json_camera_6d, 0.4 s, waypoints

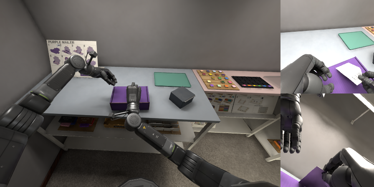R -52 -29 634, -1 -32 95, 0 -95 -32, 0, tips 15 43 123, 21 52 126, 3 53 124, -12 45 121, -27 50 110. L -162 -66 649, 63 70 33, -14 52 -84, 13, tips 15 -33 124, 21 -61 126, 4 -61 125, -12 -61 121, -27 -64 109. Base. Head -8 40. Camera 1347, 1 -72 -70
{"right": {"position": [-0.052, -0.029, 0.634], "rotation": [-1.000, 0.003, -0.012, 0.001, -0.947, -0.320], "gripper": 0.000, "thumb": [0.015, 0.043, 0.123], "index": [0.021, 0.052, 0.126], "middle": [0.003, 0.053, 0.124], "ring": [-0.012, 0.045, 0.121], "little": [-0.027, 0.050, 0.110]}, "left": {"position": [-0.162, -0.066, 0.649], "rotation": [0.763, -0.482, -0.431, -0.142, 0.525, -0.839], "gripper": 0.013, "thumb": [0.015, -0.033, 0.124], "index": [0.021, -0.061, 0.126], "middle": [0.004, -0.061, 0.125], "ring": [-0.012, -0.061, 0.121], "little": [-0.027, -0.064, 0.109]}, "base": [0.000, 0.000, 0.000], "head": [-0.139, 0.697]}

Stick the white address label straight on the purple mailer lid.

{"right": {"position": [-0.052, 0.006, 0.646], "rotation": [-1.000, -0.005, -0.013, 0.008, -0.974, -0.226], "gripper": 0.000, "thumb": [0.015, 0.063, 0.114], "index": [0.019, 0.032, 0.117], "middle": [0.004, 0.045, 0.120], "ring": [-0.012, 0.044, 0.120], "little": [-0.027, 0.050, 0.110]}, "left": {"position": [-0.162, -0.066, 0.649], "rotation": [0.764, -0.481, -0.430, -0.142, 0.525, -0.839], "gripper": 0.012, "thumb": [0.015, -0.033, 0.124], "index": [0.021, -0.061, 0.126], "middle": [0.004, -0.061, 0.125], "ring": [-0.012, -0.062, 0.121], "little": [-0.027, -0.064, 0.110]}, "base": [0.000, 0.000, 0.000], "head": [-0.139, 0.697]}
